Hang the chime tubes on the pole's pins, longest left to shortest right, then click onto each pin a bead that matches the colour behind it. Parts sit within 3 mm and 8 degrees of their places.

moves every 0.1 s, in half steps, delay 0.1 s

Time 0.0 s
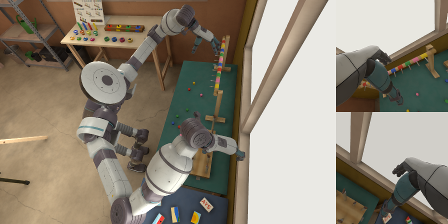C557 R535697316500600500598500482119t521486652i530630654m506630655e433705261 L536694482500600500402500518119t521514652i530370654m506370654e453706560

hold
Li499500500m500502500
Li497500500m500524498
Li494500500m500554482
Li493500499m502566454
Lm503547449
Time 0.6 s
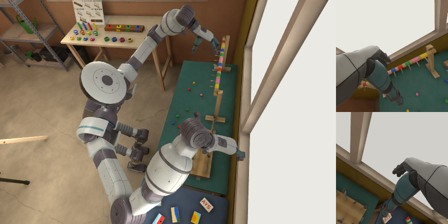C557 R535697316500600500598500482119t521486652i530630654m506630655e433705261 L536694482500600500402500518109t521514652i527370653m506399650e453706560

Lm502520464
hold
Lm500501492
Lm500500494
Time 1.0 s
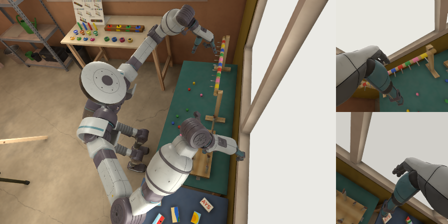C557 R535697316500600500598500482119t521486652i530630654m506630655e433705261 L536694482500600500402500518083t522514652i522374654m508446599e453706560

R500496500 L500498500m500500496
R500490500e502494501 L500490500e507502495
R497480501e503488504 L497480501e514500492
R497470501e501478503 L497470501e515494490
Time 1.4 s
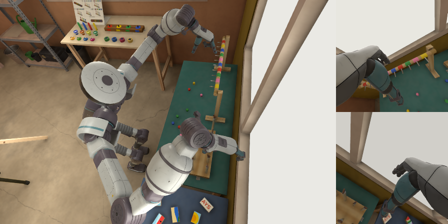C557 R535697316500600500598500482119t521486652i530630654m506630655e434705261 L536693482500600500402500517083t522514652i522374654m508446593e453706560

R497462501e502470505 L498462499e515484490
R500454500e499462506 L498454499e512474491
R500448500e501456507 L500448500e514470487
R500444500e501452507 L500444500e515468485
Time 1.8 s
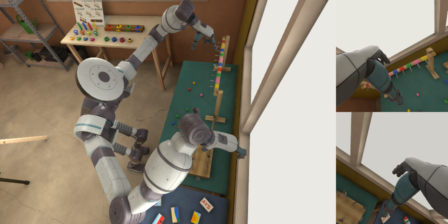C557 R535688316500600500598500482119t521486652i530630654m506630655e434697263 L535684482500600500402500518083t522514652i522374654m508446593e457702557

R500442500e499450506 L500444500e514464487
R500450500e497452505 L500450500501500498500e507462492
R500450500499500497500e495454504 L500450500e506464494
R500454500e496458503 L500454500e504464493
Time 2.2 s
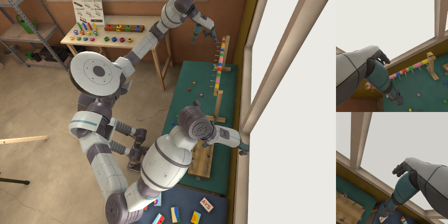C557 R535678316500600500598500482119t521486652i530630654m506630655e434689264 L535674482500600500402500518083t522514652i522374654m508446593e459696555

R500450500e497454505 L498450499e507460492
R500454500e497452505 L500454500e504460493
R499456502e497454505 L500456500e504464493
R499462502e498462504 L500462500e503468495
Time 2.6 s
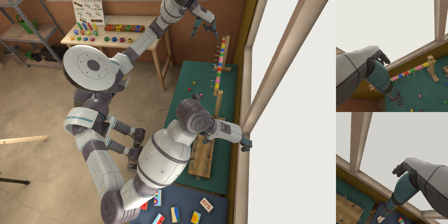C557 R535668316501600500598499482119t521486652i530630654m506630655e433680264 L535664482501600500402501518083t522514652i522374654m508446593e460688554

R500456500e497456505 L500456500e503464495
R500456500e495456504 L500456500e502462496
R498458499e494456503 L497460501e500466496
R498462499e495460502 L497462501e499468497
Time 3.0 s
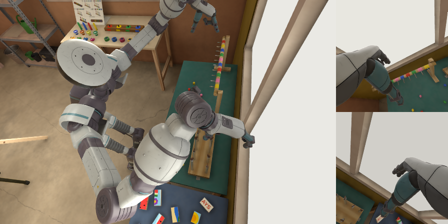C557 R535659316501600500598499483119t521486652i530630654m506630655e432671265 L535656482501600500402501518083t522514652i522374654m508446593e460681552

R498456499e494456503 L500458500e498462495
R497450501e493448505 L500450500e496456495
R497444501e490442506 L498446499e497452494
R497448501e488442505 L497448501498500499500e494452494
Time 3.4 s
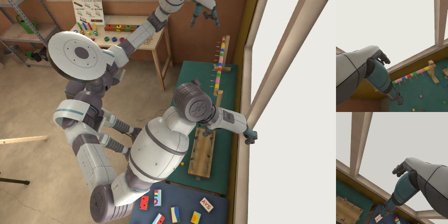C557 R534650316501600500598499482119t521486652i530630654m506630655e431662266 L535647482501600500402501518083t522514652i522374654m508446593e460673551

R498448499e487442507 L497448501e494454494
R500450500e487444507 L497450501e491452495
R499452502e486446508 L498452499501500498500e492454493
R499454502499500497500e485446508 L500454500e490454493
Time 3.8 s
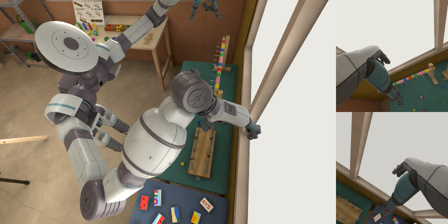C557 R534639316501600500598499482119t521486652i530630654m506630655e429650268 L534636482501600499402501518083t522514652i522374654m508446593e459664550

R500454500e482446508 L500454500e489454492
R500456500500500500500e482444513 L500456500e486454492
R500462500e481444515 L500462500e484456491
R503472499e478450515 L504470500e482460490
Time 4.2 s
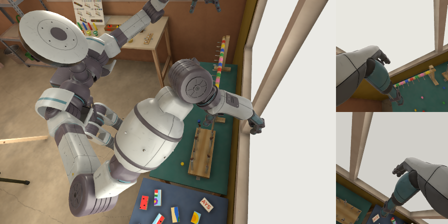C557 R534630316502600500598498482119t521486652i530630654m506630655e426639270 L534627482502600499402502518083t522514652i522374654m508446593e457654548

R505484498e481460515 L505482498501500503500e483470489
R507494499502500501500e488474514 L508492498e493484487
R508510498501500503500 L508506498501500503500e502502488
R508514498 L508510498e507512490
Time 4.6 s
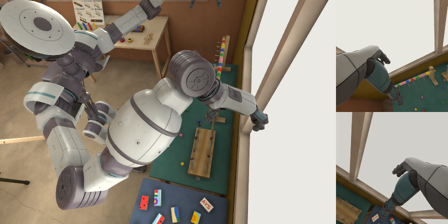C557 R534625316501600500598499483119t521486652i530630654m506630655e422630273 L535622482501600500402501518083t522514652i522374654m508446593e454648546

hold
L499492502
hold
hold
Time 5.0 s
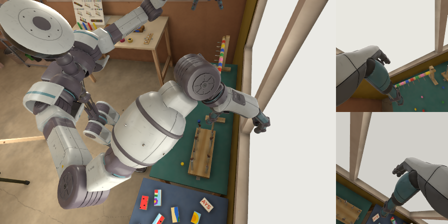C557 R536628315500600500598500483119t521486652i530630654m506630655e422631273 L537624481500600500402500518083t522514652i522374654m508446593e455650545

R485494503
R474498506
R455498507
R440496510
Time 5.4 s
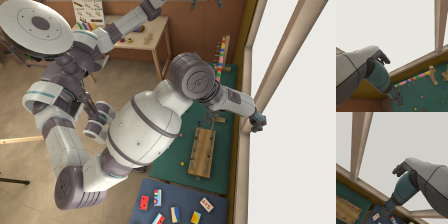C557 R533627316500600500598500482119t521486652i530630654m506630655e421631272 L536624482500600500402500518083t522514652i522374654m508446593e454650545

R431494510
R432496511
R448498508
R467498507
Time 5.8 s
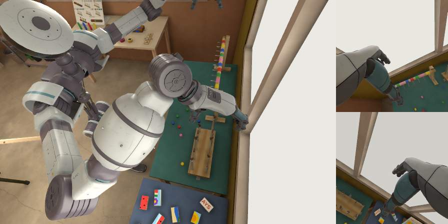C557 R520627318501600500598499482119t521486652i530630654m506630655e414632266 L536624482500600500402500518083t522514652i522374654m508446593e454650545

R485500506
hold
R500498500
hold
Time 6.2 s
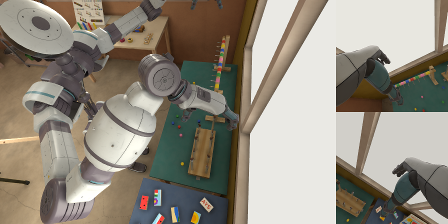C557 R516628319500600500598500482119t521486652i530630654m506630655e411633265 L536624482500600500402500518083t522514652i522374654m508446593e454650545

hold
hold
hold
R500498500
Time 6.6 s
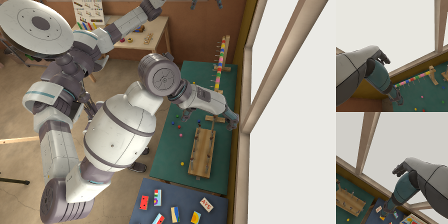C557 R516627319500600500598500483119t521486652i530630654m506630655e411633265 L536623482500600500402500518083t522514652i522374654m508446593e454650545

hold
L500498500
hold
hold
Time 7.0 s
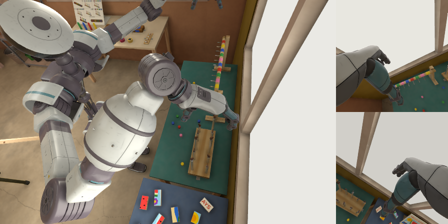C557 R516627319500600500598500483119t521486652i530630654m506630655e411633265 L536624482500600500402500518083t522514652i522374654m508446593e455649545

hold
B500499500
B501495499
B501489497
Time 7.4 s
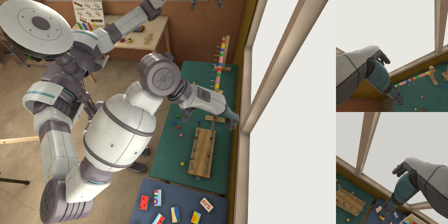C557 R516627319500600500598500483119t521486652i530630654m506630655e411633264 L536624482500600500402500518083t522514652i522374654m508446593e454649545

B502482495
B503476493
B504471492
B504467491
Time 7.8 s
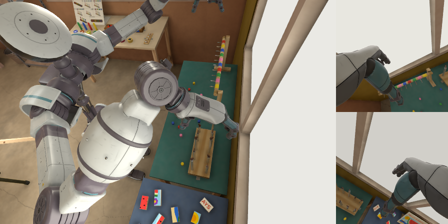C557 R514627309500600500598500481119t521486652i530630654m506630655e409632258 L536624472500600499402500519083t522514652i522374654m508446593e456650538

B504464490
B504462489
B504461489
B505462489
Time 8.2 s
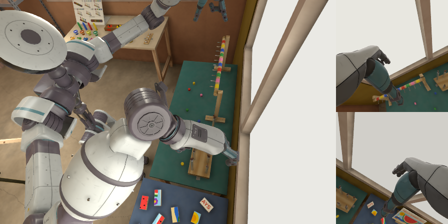C557 R510627290500600500598500478119t521486652i530630654m506630655e404633242 L537624451500600500402500522083t522514652i522374654m508446593e458650521

B505463490
B504465490
B503468491
B503473492
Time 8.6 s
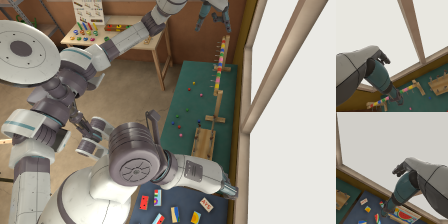C557 R505627270500600500597500475119t521486652i530630654m506630655e398633225 L537624430500600500403500525083t522514652i522374654m508446593e460649502

B503478494
B502484496
B501490497
hold
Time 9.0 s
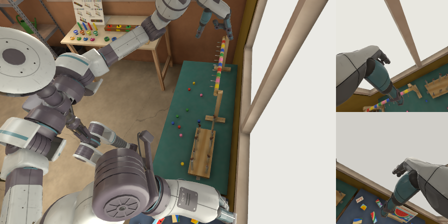C557 R502627259500600500597500474119t521486652i530630654m506630655e394632215 L536623419500600500404500526083t522514652i522374654m508446593e461649491

hold
hold
hold
hold
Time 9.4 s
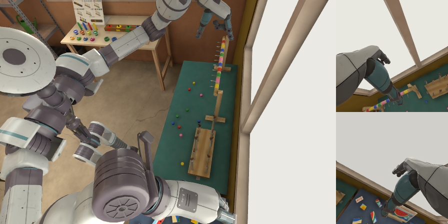C557 R502627259500600500596500474119t521486652i530630654m506630655e393633214 L537623419500600500404500527083t522514652i522374654m508446593e462649489

hold
hold
hold
hold
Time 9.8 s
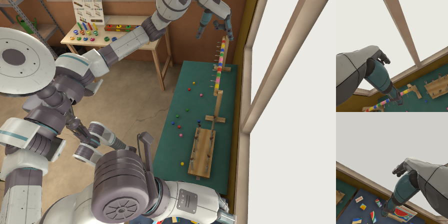C557 R502627258500600500596500474119t521486652i530630654m506630655e393633214 L537623419500600500404500527083t522514652i522374654m508446593e461649489

L499504502i500501500
L495520493496494498500t500497501i500504501
L492544482491488495500t500493501i500506500
L485576469486482492500t500490501i499506499
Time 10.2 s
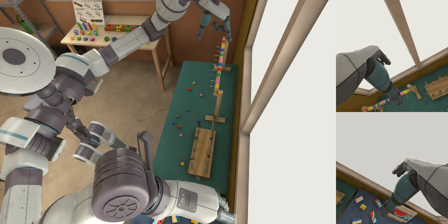C557 R502627259500600500596500474119t521486652i530630654m506630655e393632214 L536626418501600498403502524079t522512652i522381656m508446593e461650490

L475598462484478491500t500489501i500507499
L467614459481476492500t500490500i500508499
L463618459481476492500t500490500i500509500e456560547
L461622458481478492500t500489500i500510500e453556545
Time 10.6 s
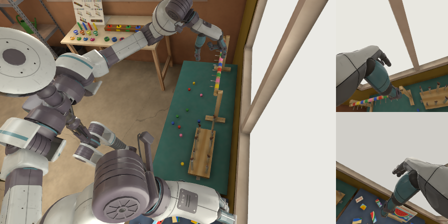C557 R502627259500600500596500474119t521486652i530630654m506630655e393633214 L531646410508599488401509508060t522498654i522390655m508446593e455662497

L460620456481478489500t500489500i500510500e457552538
L461620454480476491500t500489500i500511500e461554529
L461624454480474491500t500490500i500511500e469554520
L464620453478472490500t500490500i501511500
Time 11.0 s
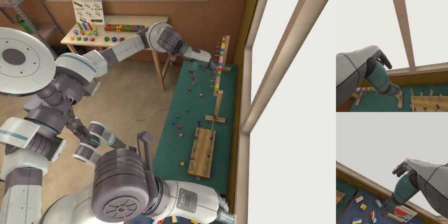C557 R502627259500600500596500474119t521486652i530630654m506630655e393633214 L524670400518596477402516490040t522485653i522403655m508446593e447673505

L462622452478472490500t500491500i501511500
L463622450476470489500t499491500i500505500
L463620450477470488500t500490500i500504500
L461622449477468488500t500493498i501510498m500500499e495586468
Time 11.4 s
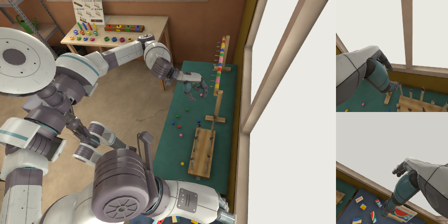C557 R502627259500600500596500474119t521486652i530630654m506630655e393633214 L517694390531589467407520468023t521474654i523414655m508446593e442686505

L461622449477468488500t500500499i500502500m500499500
L462622448477468488500t500499500m500500501
L460624448476468489500t500495499i500504499m501500500e486614438
L460622448476468489500t502482496i503518495m500500496e480614432
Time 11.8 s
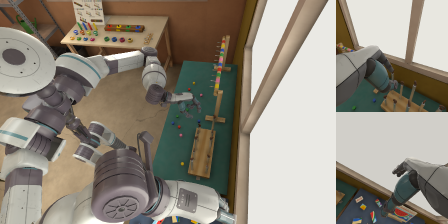C557 R502627259500600500596500474119t521486652i530630654m506630655e393632214 L510718380546580461419520446018t522469653i523417655m508446593e441705497

L458622448477466488500t500500501i500498500m500499500e472614426
L454622446475466487500m500500502e463616418
L454620446475464487500m500500502e454614413
L459620441474464486500i499496501m500500501e451612403
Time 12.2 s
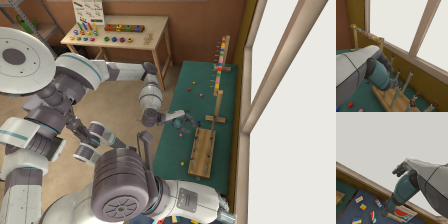C557 R502627259500600500596500474119t521486652i530630654m506630655e393632214 L502742369561569461435515425014t522466653i523418654m509445593e435728483

L468614433474464486500t500501500
L481606426475466487500e424614377
L497588426477468488500e403612368
L506564439482474490500e407588386
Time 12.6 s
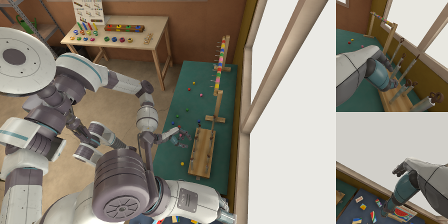C557 R502627259500600500596500474119t521486652i530630654m506630655e393633214 L497763356576556466456505410017t522468653i523416655m509445593e424750462

L509540459488482493500e430556414
L508518481e463528455
L505508496
hold
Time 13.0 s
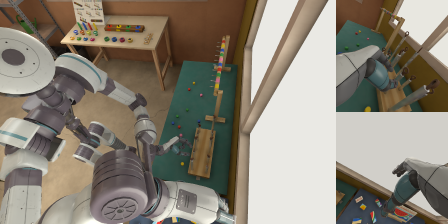C557 R502627258500600500596500474119t521486652i530630654m506630655e393632214 L498770348581550471466500406017t522468653i523416655m509445593e410764443

hold
hold
hold
L513508489t500497500i500502500e488508484
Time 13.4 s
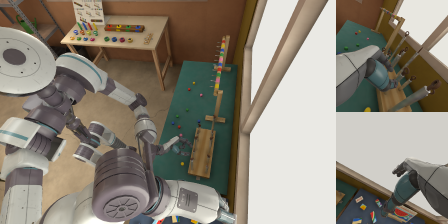C557 R502627259500600500596500474119t521486652i530630654m506630655e393633214 L499770348581550470466500406017t522468653i523416655m509445593e409764443

L526516482500502500500t500494500i501505500e474516468
L532522479e466520461
L529520484t500495500i501505500e469518465
L519512490t500495500i500505500e478510477
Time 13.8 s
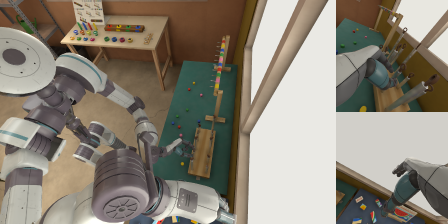C557 R502627259500600500596500474119t521486652i530630654m506630655e393633214 L504773345581550470465500406009t522462653i524420655m509445593e406766438

Li500505500e489504492
Lt499495500i500505500
Lt500495500i501505500
Lt500497499i500503499m500500499
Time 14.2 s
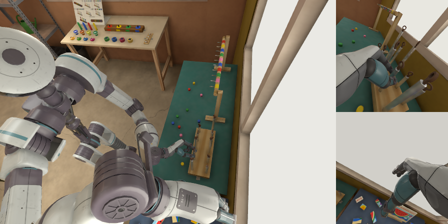C557 R502627259500600500596500474119t521486652i530630654m506630655e393632214 L505774344581550470465500406002t522458654i524425656m509445593e403768435

L500498500t500494498i501506498m500500497
L500480500t501491497i502509497m500501496
L500458500t501491497m500500496
L500434500t501490497i502510497m500500496e517494498
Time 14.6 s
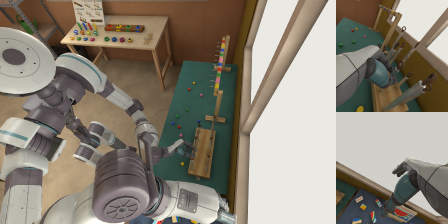C557 R502627259500600500596500474119t521486652i530630654m506630655e393633214 L505772344581550470465500406001t522457653i524426655m509446590e403768435

L493424508i501510497m500500496e520494502
L471422532m500500496e478508511
L449430564e443514533
L440442593m500500496e440508568
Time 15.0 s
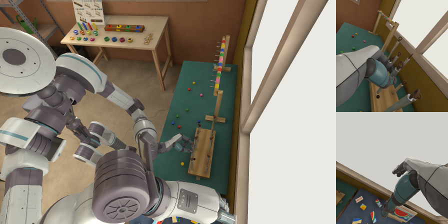C557 R503627258500600500596500474119t521486652i530630654m506630655e393633214 L502758348581551469465500406001t521457653i524426655m509445585e404767435

L451450610e459492596
L476470624m500500496e470480614
L504476630e479470618
L529480632m500499498e487460620
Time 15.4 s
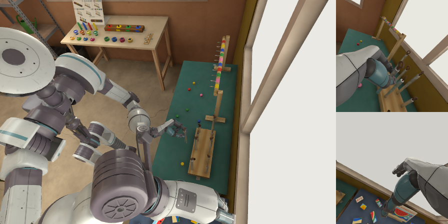C557 R502627259500600500596500474119t521486652i530630654m506630655e393633214 L494748370581550469465500406001t521457653i524426655m509445580e394767452

L538486627e489452617
L546486625e492446612
L549486624e492440607
L550490625e492438603
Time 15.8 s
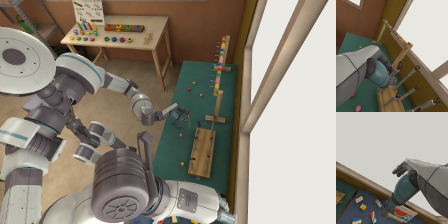C557 R502627259501600500596499474119t521486652i530630654m506630655e393632214 L501745396581550469465500406001t521457653i524426655m509444579e391757476

L556490624e492432598
L557492622e491430593
L557492622e489426587
L555494621e488426580
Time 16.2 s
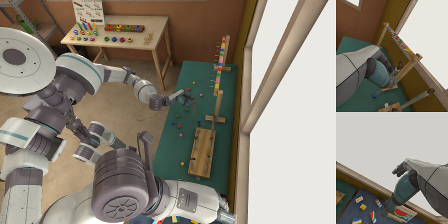C557 R502627259501600500596499474119t521486652i530630654m506630655e393633214 L512744421581550469465500406001t521457653i524426655m509444579e389744496

L557494622e489426571
L558498620e491428563
L559502621t502491498m500500499e493430555
L560504619e495436547
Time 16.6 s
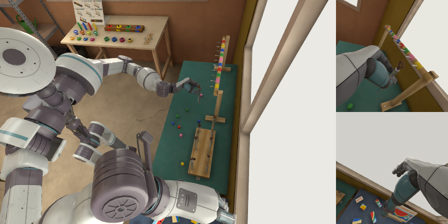C557 R502627259500600500596500474119t521486652i530630654m506630655e393633214 L524743446581550469465500406001t521457653i524426655m509444579e387729512

L563502619501498498500e497442539
L563508619e502450530
L563508619e506456526
L561506610e512462520
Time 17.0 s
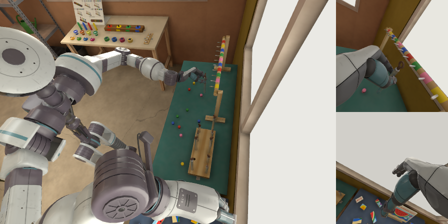C557 R502627259500600500596500474119t521486652i530630654m506630655e393632214 L536744470581549470465500406001t521457653i524426655m509444578e386716520

L556506599e516470513
L548498574e517478507
L532500549
L515504522
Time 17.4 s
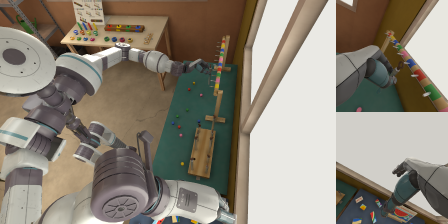C557 R502626259501600500596499474119t521486652i530630654m506630655e393632214 L547744488581549470465500406001t521457653i524426655m509444578e389709524

hold
L501500498t503490497
hold
hold
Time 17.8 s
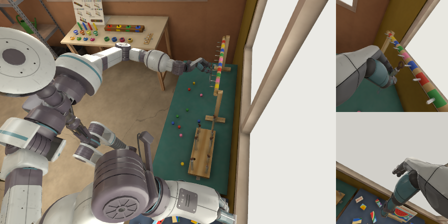C557 R502627259500600500596500474119t521486652i530630654m506630655e393632214 L548745490582550470466500406001t522457653i524426655m509444578e390709524

hold
L508502498502496501500
L518504492503494499500
L529504488
